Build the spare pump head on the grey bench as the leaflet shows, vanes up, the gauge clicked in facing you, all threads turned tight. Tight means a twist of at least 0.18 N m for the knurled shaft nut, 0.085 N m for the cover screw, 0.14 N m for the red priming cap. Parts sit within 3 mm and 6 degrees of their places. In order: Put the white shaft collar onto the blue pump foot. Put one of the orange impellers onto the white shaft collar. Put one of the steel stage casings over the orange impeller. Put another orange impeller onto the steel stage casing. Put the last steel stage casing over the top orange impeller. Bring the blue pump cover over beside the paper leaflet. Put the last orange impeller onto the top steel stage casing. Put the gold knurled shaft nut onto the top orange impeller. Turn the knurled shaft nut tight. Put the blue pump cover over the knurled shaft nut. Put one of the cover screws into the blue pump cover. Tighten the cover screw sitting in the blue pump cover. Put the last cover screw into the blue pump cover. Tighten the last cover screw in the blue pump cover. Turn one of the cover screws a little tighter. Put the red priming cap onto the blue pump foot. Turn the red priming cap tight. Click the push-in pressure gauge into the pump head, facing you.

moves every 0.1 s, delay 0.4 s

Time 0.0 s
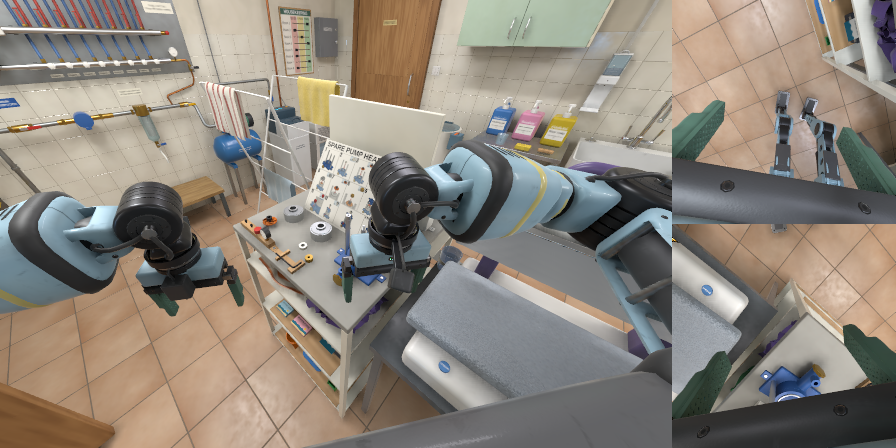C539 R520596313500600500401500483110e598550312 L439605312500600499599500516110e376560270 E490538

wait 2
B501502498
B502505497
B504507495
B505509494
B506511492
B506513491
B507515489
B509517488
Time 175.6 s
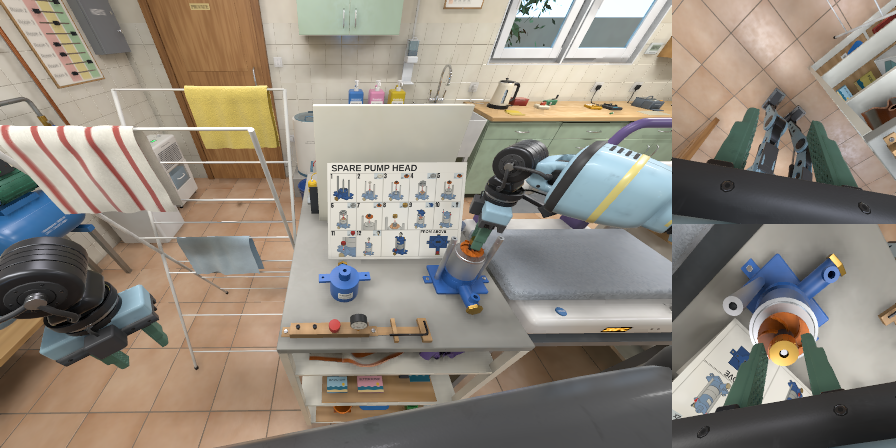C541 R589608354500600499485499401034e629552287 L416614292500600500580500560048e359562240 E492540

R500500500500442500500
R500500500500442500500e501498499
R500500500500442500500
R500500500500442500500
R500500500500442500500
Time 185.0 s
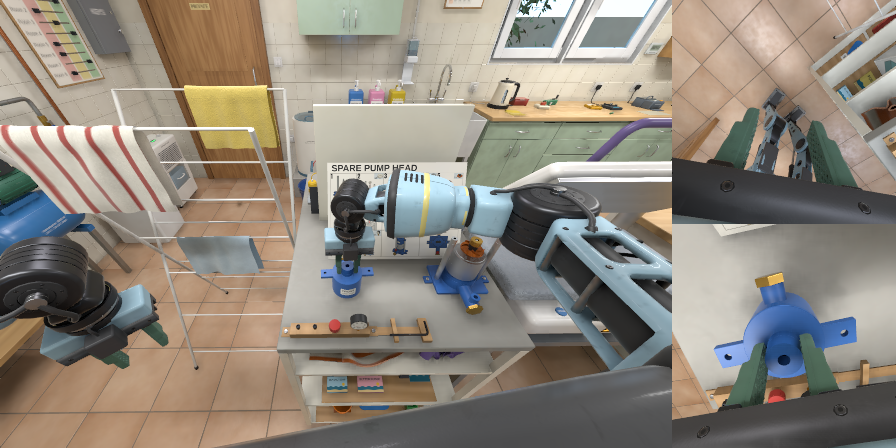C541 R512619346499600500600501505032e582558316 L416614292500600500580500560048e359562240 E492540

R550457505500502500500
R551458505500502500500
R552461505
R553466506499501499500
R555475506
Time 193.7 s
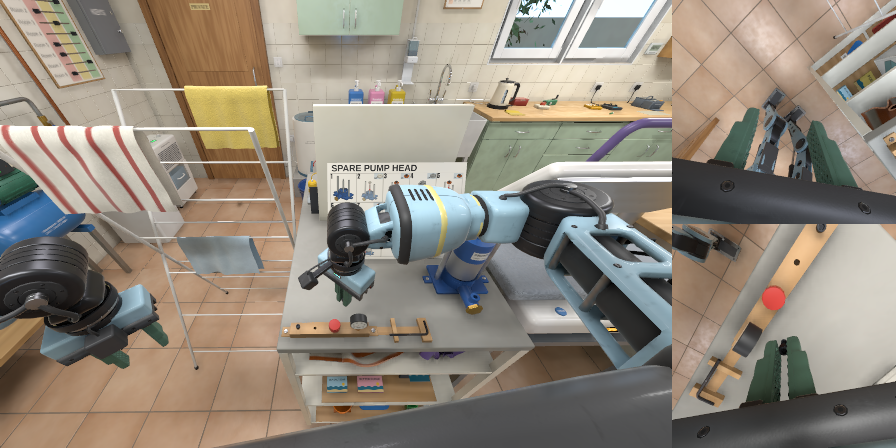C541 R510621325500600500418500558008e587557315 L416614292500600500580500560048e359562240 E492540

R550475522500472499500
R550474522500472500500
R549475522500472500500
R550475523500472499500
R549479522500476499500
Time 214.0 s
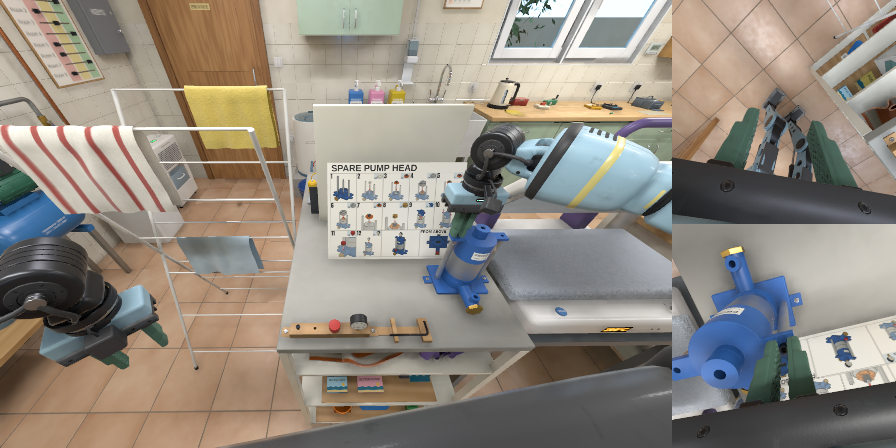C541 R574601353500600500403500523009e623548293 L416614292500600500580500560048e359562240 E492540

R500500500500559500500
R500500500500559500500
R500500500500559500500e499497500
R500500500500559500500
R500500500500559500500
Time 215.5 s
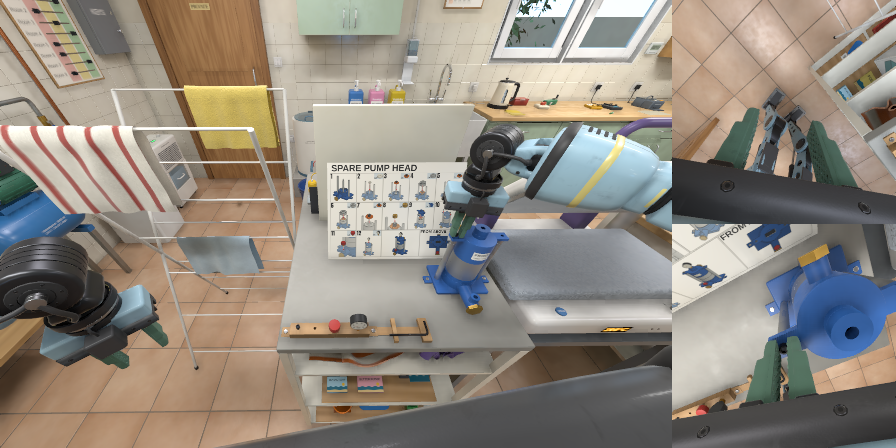C541 R574601353500600500585500447009e623547292 L416614292500600500580500560048e359562240 E492540

R499500499500559500500e499497500
R499500500500559500500
R499500500500555500510
R499500500500518501500
R500500500500472500500
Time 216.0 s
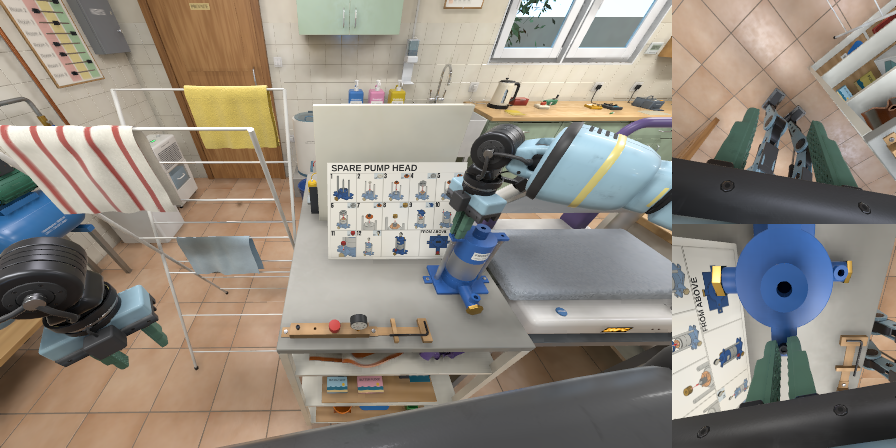C541 R574601354501600500491500400009e623546293 L416614292500600500580500560048e359562240 E492540

R501500500500448500500
R500500500500442500500e500498500
R500500500500441500500
R500499500500441500500
R500500500500442500500
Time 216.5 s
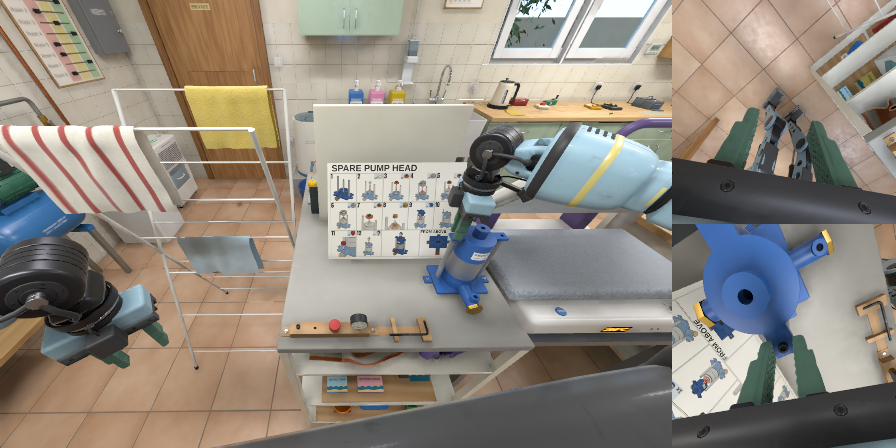C541 R574601354500600500499500400019e623547293 L416614292500600500580500560048e359562240 E492540

R500500500500441500500
R500500500500441500500e500499500
R500500500500442500500
R500500500501441500500
R500500500501441500500
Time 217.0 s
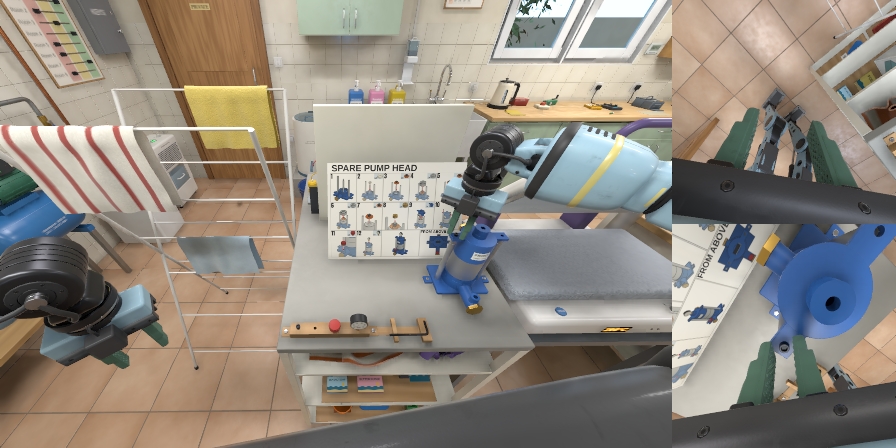C541 R574601353500600500594500465019e623547293 L416614292500600500580500560048e359562240 E492540

R500500500500441500500e500499500
R500500500500441500500
R500499500500441500500
R500500500500442500500
R500500500500442500500
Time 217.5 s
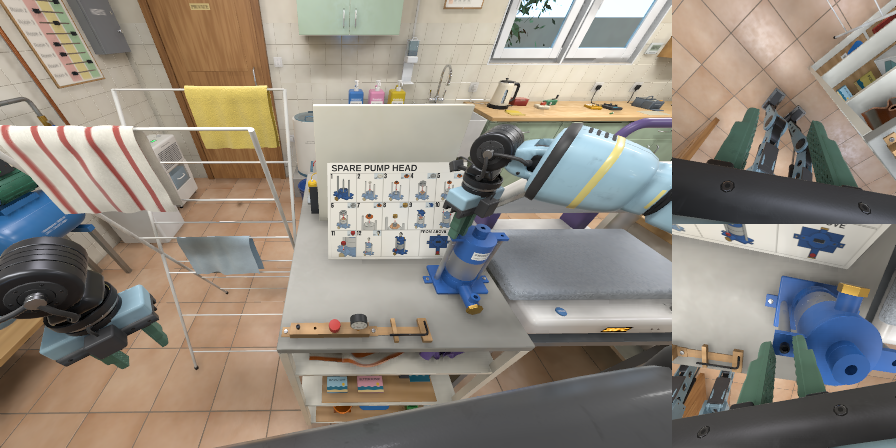C541 R574601353500600500573500568019e623547293 L416614292500600500580500560048e359562240 E492540

R500500500500441500500e500498500
R500500500500441500500
R500500500500441500500
R500500500500442500500
R500500500500442500500
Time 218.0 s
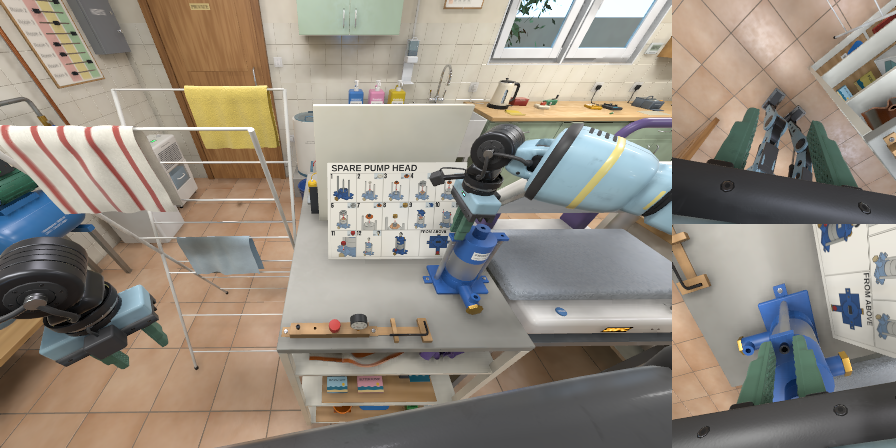C541 R574601353500600500482500598019e624548292 L416614292500600500580500560048e359562240 E492540

R500500500500441500500e499498500
R500500500500441499500
R500499500500442500500
R500501500500443500500
R500500500500461500500
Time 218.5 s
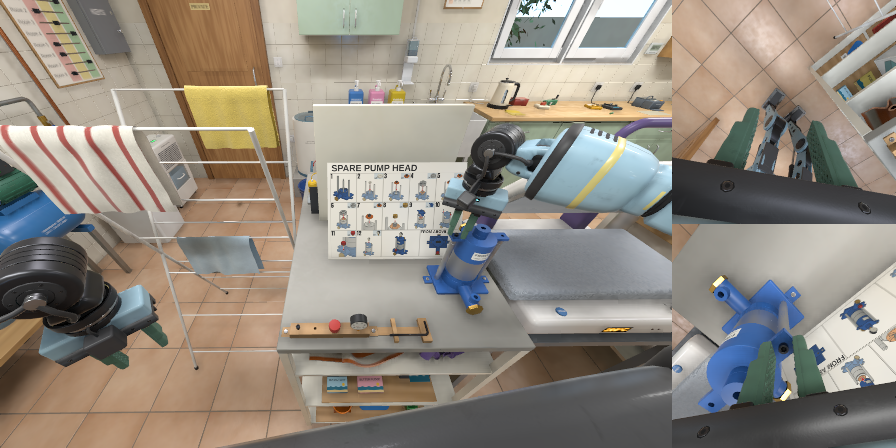C541 R574601354500600500401500517019e623548293 L416614292500600500580500560048e359562241 E492540

R500500500500485500500
R500500500500497500500
hold
R500500500500502500481
R500500500500520500500
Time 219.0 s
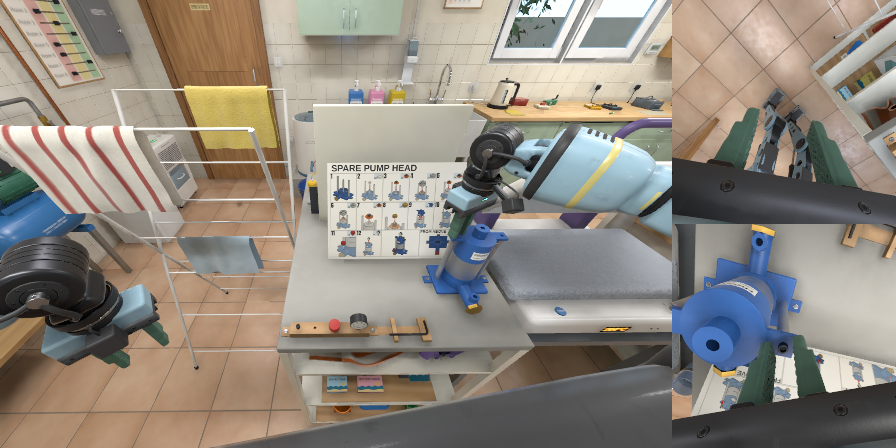C541 R574601354500600500413500451019e623549293 L416614292500600500580500560048e359562241 E492540

R500500500500544500500e500497500
R499500500500556500500
R499500500500558500500
R499500500500559500500
R499500500500559500500e500497500
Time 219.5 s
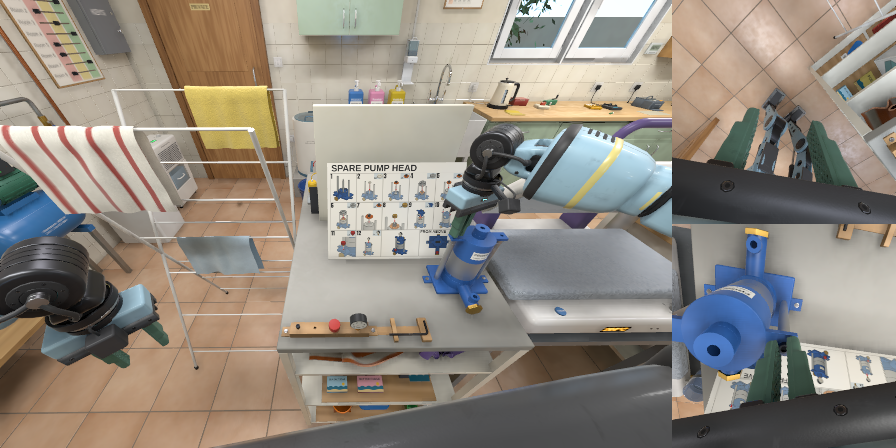C541 R574601354500600500400500492008e623549293 L416614292500600500580500560048e359562240 E492540

R499500500500558500500
R499500500500558500500
R499500500500559501500
R499500500500559501500
R499500500500559500500e500497500
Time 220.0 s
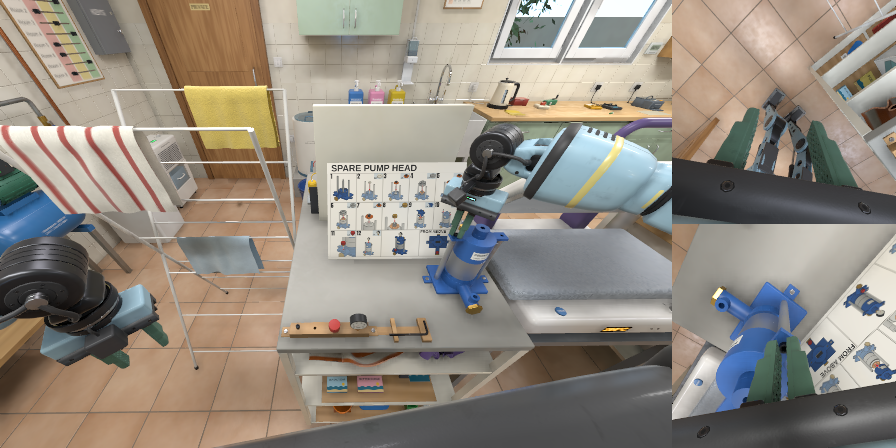C541 R574601354500600500448500585008e623548293 L416614292500600500580500560048e359562240 E492540

R499500500500559500500
R499500500500558500500
R499500500500558500500
R499500500500559500500e500497499
R499500500500559500500
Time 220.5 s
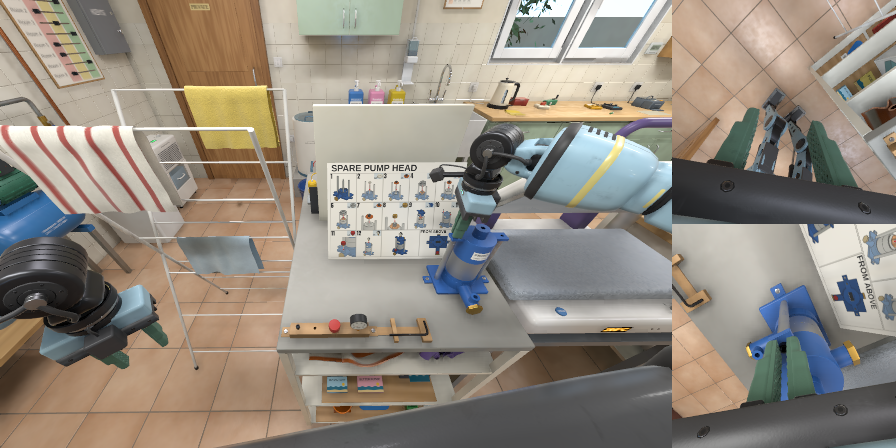C541 R574601353500600500544500590008e623547293 L416614292500600500580500560048e359562240 E492540

R499500500500558500500
R499500500500559500500
R499500500500559500500
R499500500500559500500e501497499
R499500500500559500500
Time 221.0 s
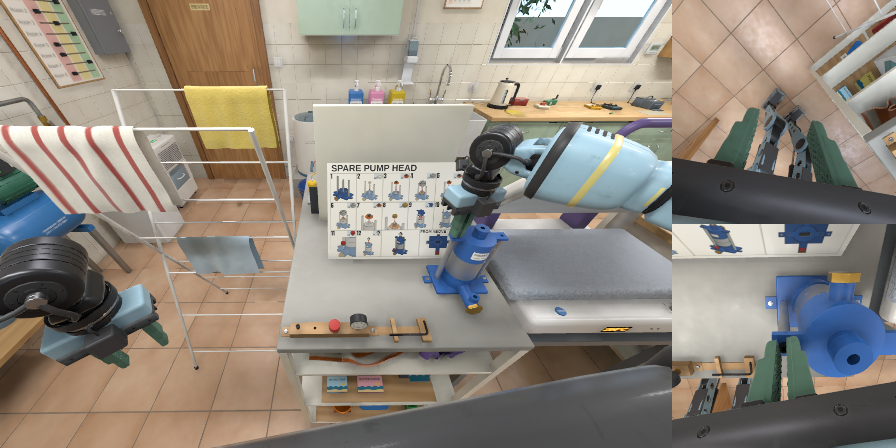C541 R574601354500600500600500501008e623547293 L416614292500600500580500560048e359562240 E492540

R499500500500559500500
R499500500500558500500
R499500500500558500500e500497499
R499500500500559500500
R499500500500557500500
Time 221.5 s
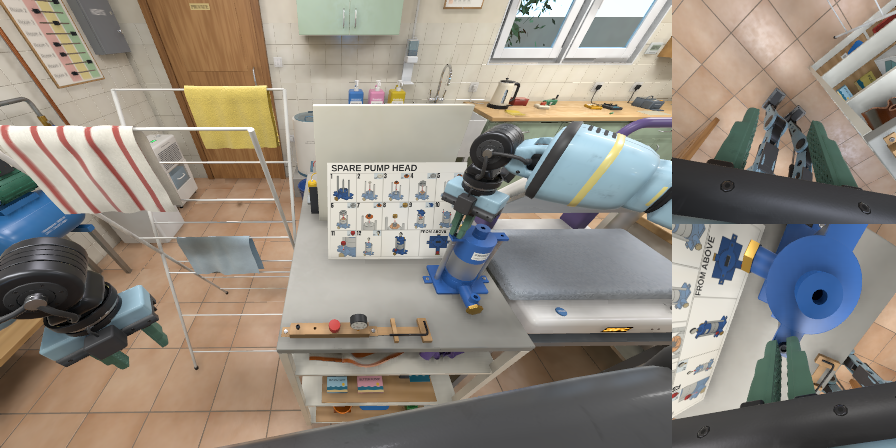C541 R574601353500600500534500406008e623546293 L416614292500600500580500560048e359562240 E492540

R499500500500539500500
R499500500500515500500
hold
R499500500500500501500
hold
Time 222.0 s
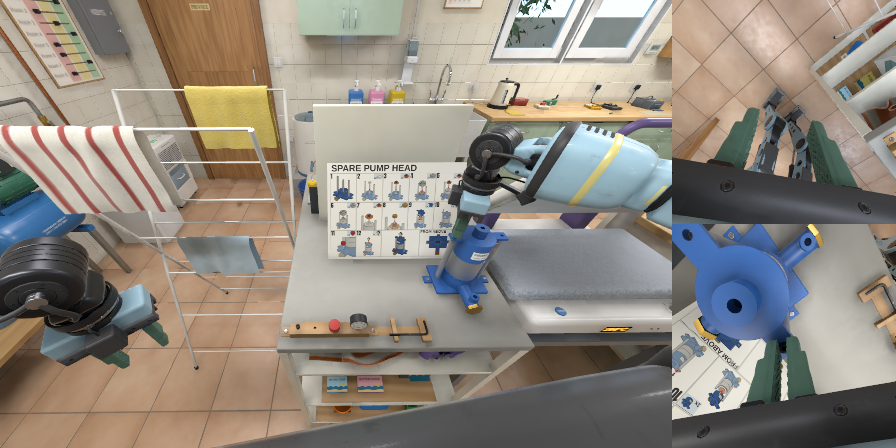C541 R574601354500600500448500415008e623546293 L416614292500600500580500560048e359562240 E492540

R499500500500500500514
hold
hold
hold
hold
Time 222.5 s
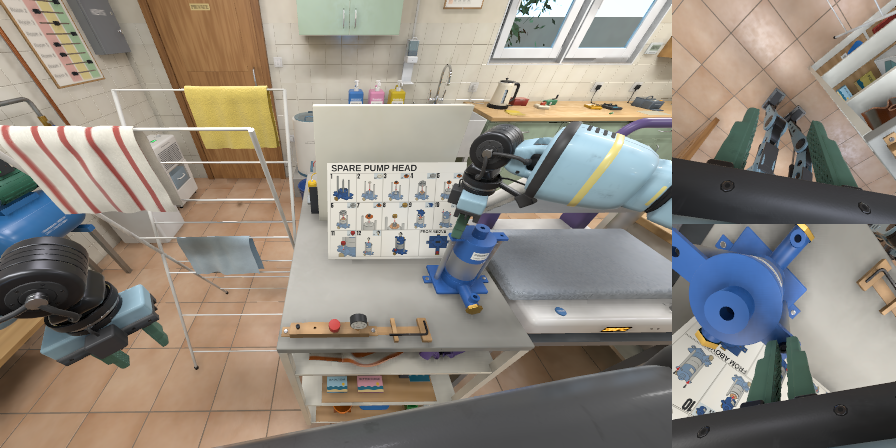C541 R574601354500600500447500415016e623546293 L416614292500600500580500560048e359562240 E492540

R500497499500498500500
R497494498500495500500
R490493496500487500500
R482495493500476500512
R473500490500464500500e493497507
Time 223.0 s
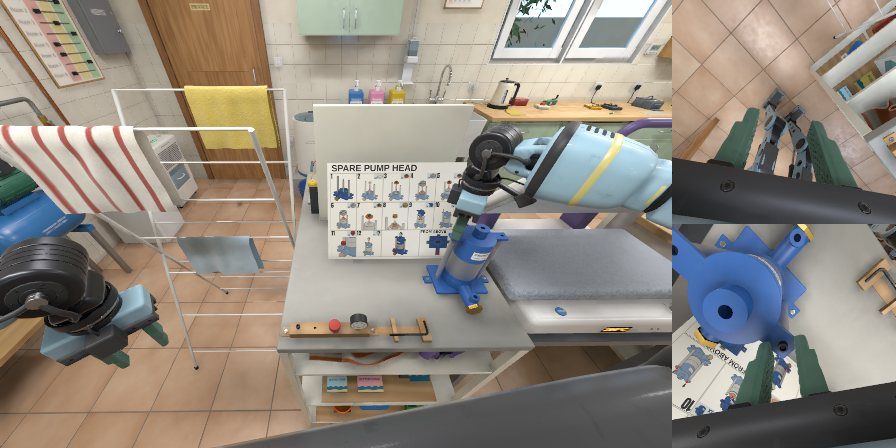C541 R574600353500600500449500414022e623546293 L416614292500600500580500560048e359562240 E492540

R467507488500455500500e490499510
R464511486500451500500e487502512
R463512486500450500500e485503513
R462513486500449500500e483504514
R462514485500449500500e482505515
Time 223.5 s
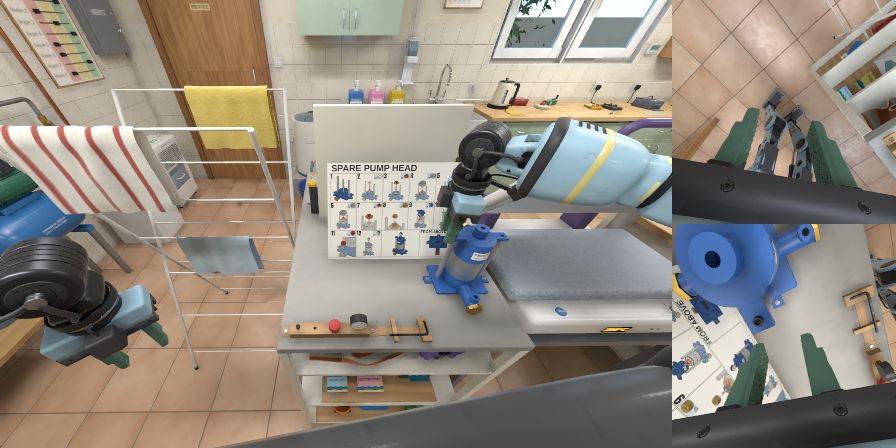C541 R561600348500600500508500400034e620545296 L416614292500600500580500560048e359562240 E492540

R463512485500449500500e481504514
R463512485499449500500e479505514
R463511486500449501500e476505514
R463513486500450500500e475506514
R463513486500449500500e473506515
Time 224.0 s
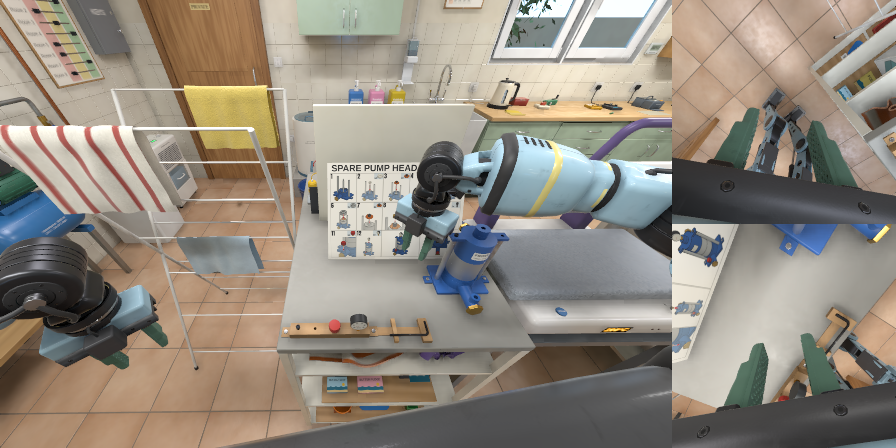C541 R540607340501600500587499451034e610547304 L416614292500600500580500560048e359562240 E492540

R462512486500449500500e472506514
R463513485500449500500e470507513
R463511486500449500500e469506511
R463513486500449500500e468506510
R462513486500449501500e467507508
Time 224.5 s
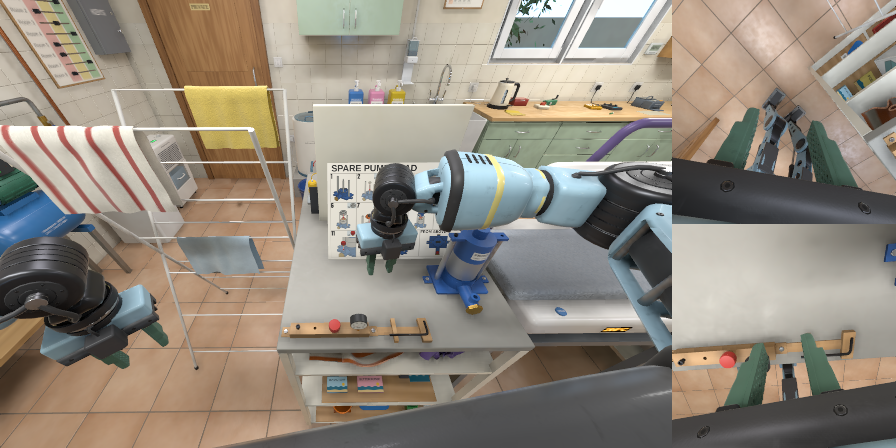C541 R521613333501600500594499535034e596550312 L416614292500600500580500560048e359562240 E492540

R463512486499449500500e466507507
R463512486500450500500e464507505
R463514485500452500500e464508504
R463512486500455500500e464507502
R466512487500465500500e466508500
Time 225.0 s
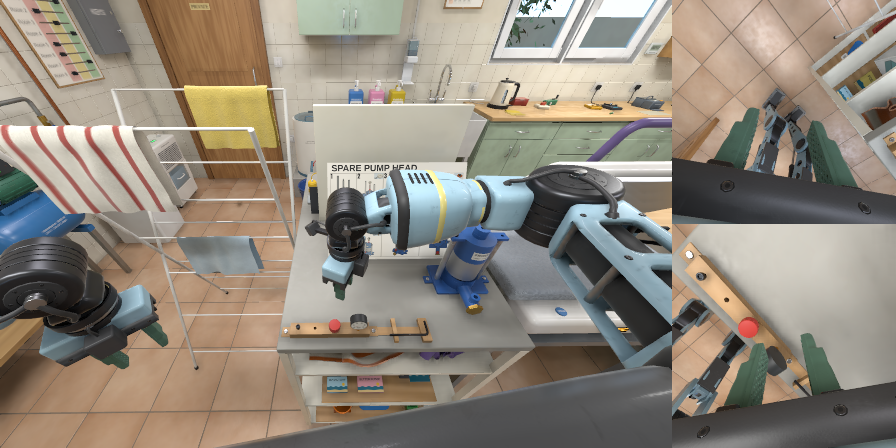C541 R501620325501600500524500597034e577554317 L416614292500600500580500560048e359562240 E492540

R469511488500477501500e470507499
R477509491500488501500
R486506494500495500500
R493502498500499500500
hold
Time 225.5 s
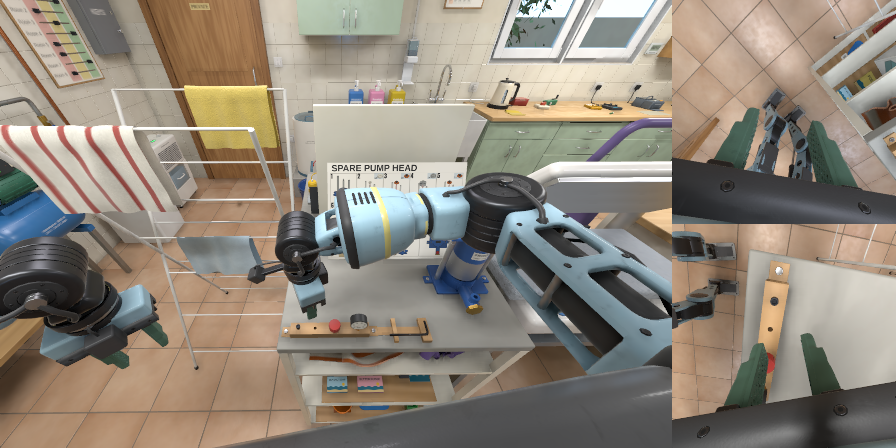C541 R482627318500600500453500589034e558558318 L416614292500600500580500560048e359562240 E492540

hold
R500506498500500501492
R500513497
R500520497500501500500
R500523498
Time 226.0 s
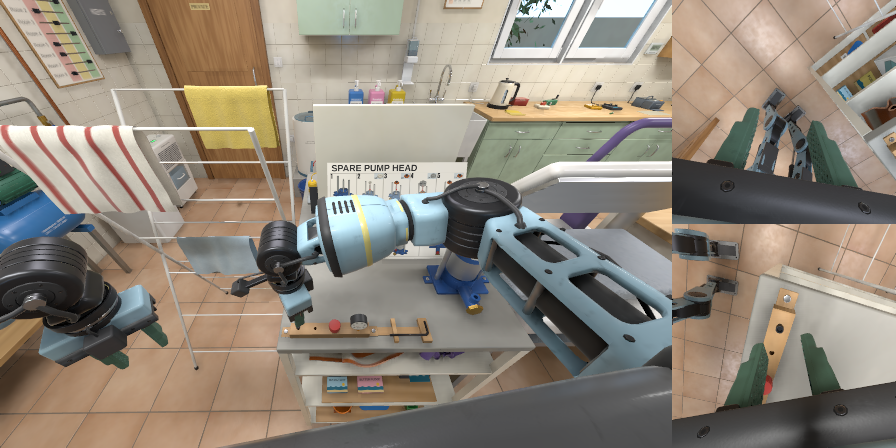C541 R478629316500600500450500586034e554559318 L416614292500600500580500560048e359562240 E492540

R500520499
R500514499
hold
R500502500
hold
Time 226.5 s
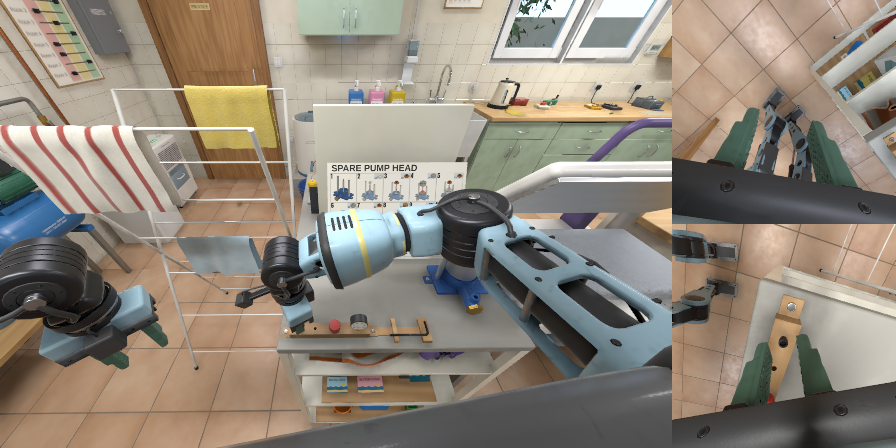C541 R478639315500600500450500587026e553564317 L416614292500600500580500560048e359562240 E492540

R500500500500500500474
hold
hold
hold
hold
hold
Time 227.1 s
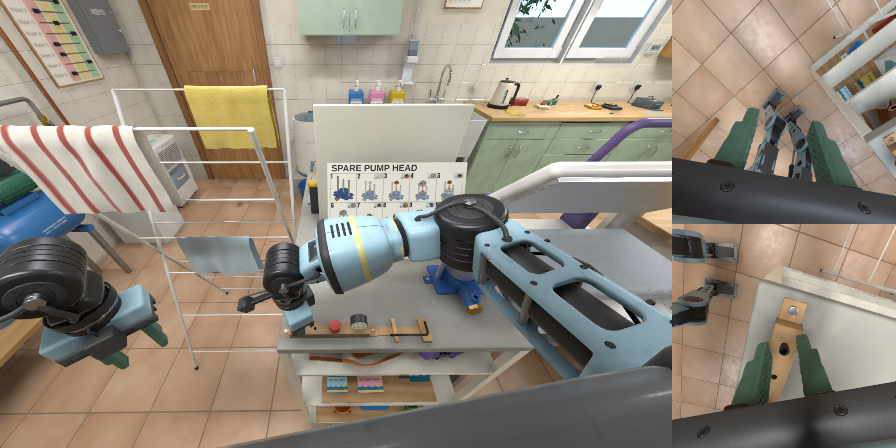C541 R477640315500600500450500587009e553565317 L416614292500600500580500560048e359562240 E492540

R500495500
R502489501500499500500
R510481503500497500500
R520476506499494500500
R534474511499489500500
R545474514500485500500
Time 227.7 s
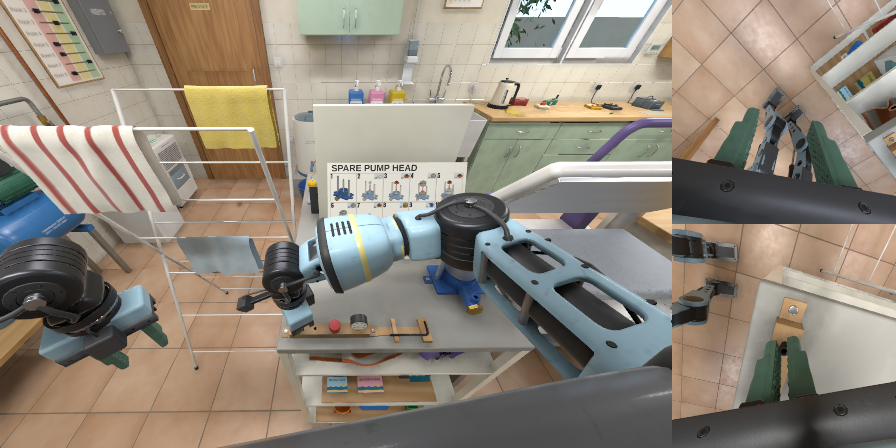C541 R478637315500600500449499586008e554564317 L416614292500600500580500560048e359562240 E492540

R553475516500483500500
R556475517499482499500
R557475517499482499500
R556476517500481500500e552483484
R557476517500481500500
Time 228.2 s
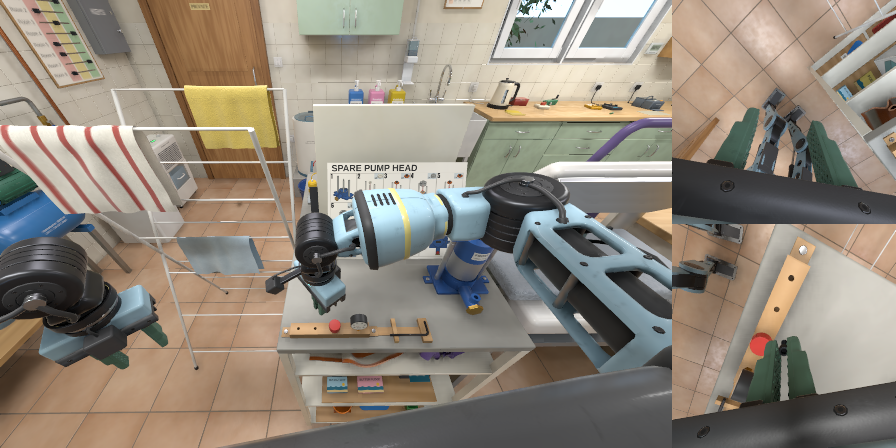C541 R498624321499600501432499573008e575555317 L416614292500600500580500560048e359562240 E492540

R557476517500482499500
R556476518500482499500
R556476518500481499500
R557476518500481499500
R557477518500482499500e531493473
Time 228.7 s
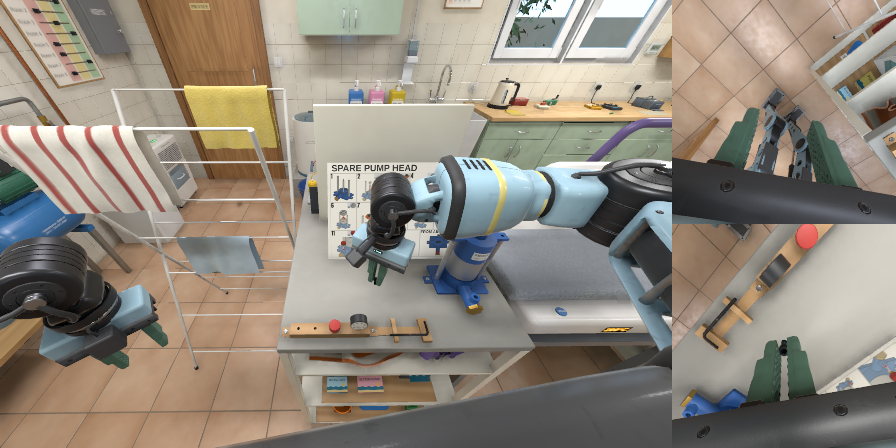C541 R532609331499600500409500542008e604547308 L416614292500600500580500560048e359562240 E492540

R556476518500481500500e527493474
R556476518500481500500
R557478518500482499500
R556479518500484499500
R556485517500488499500
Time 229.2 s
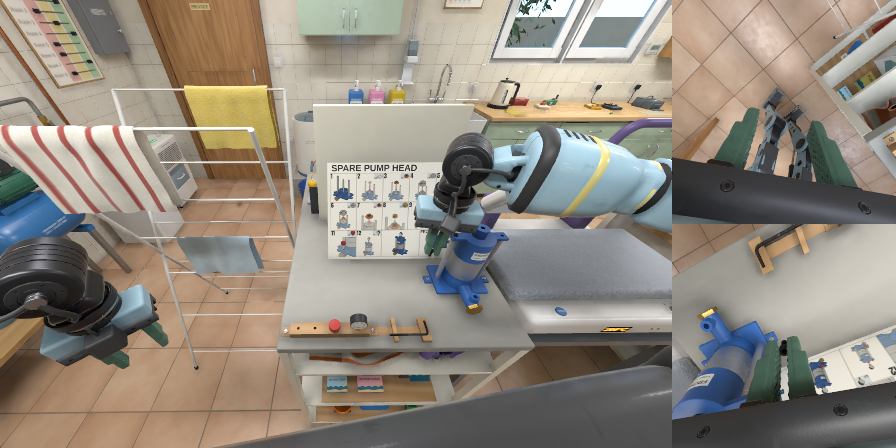C541 R560597341499600500401499511008e622544293 L416614292500600500580500560048e359562241 E492540

R554491517500492499500
R546500514500496499500
R536509512
R523515508e503502496
R513517505
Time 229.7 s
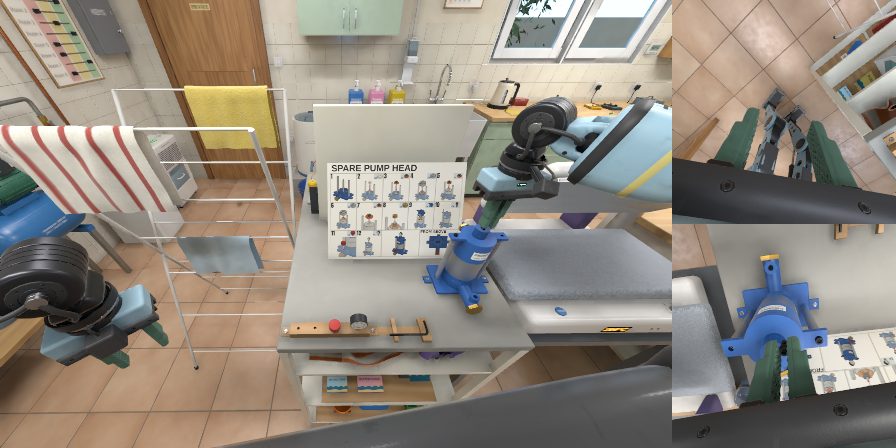C541 R591588350500600499401500486008e631544284 L416614292500600500580500560048e359562240 E492540

R506514502
R503510501
hold
R500502500
hold
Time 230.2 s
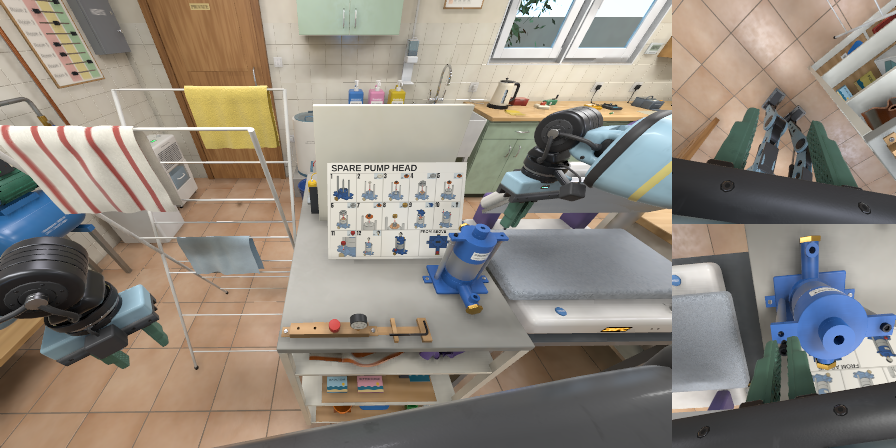C541 R603595354500600499401500485008e632546282 L416614292500600500580500560048e359562240 E492540

R500500500
R500500500
R500502500
R500505499
R500508499
R500510499
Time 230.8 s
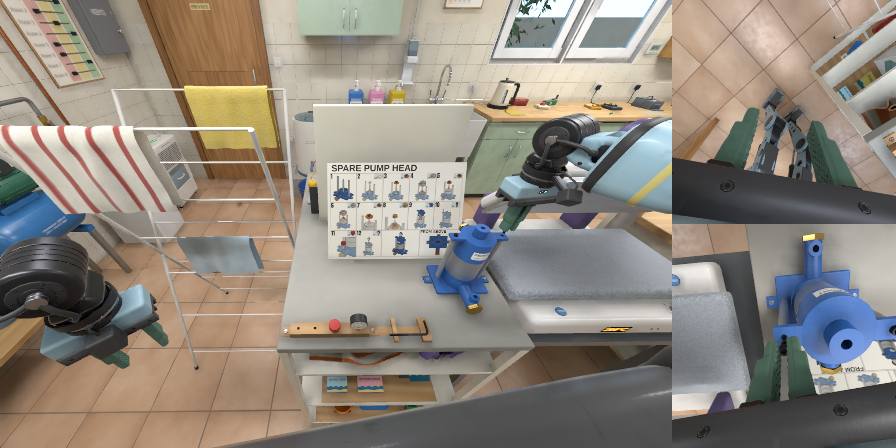C541 R603596354501600500401500485008e632547282 L416614292500600500580500560048e359562240 E492540

R500509500
R500506500
R499503500500499501500
hold
hold
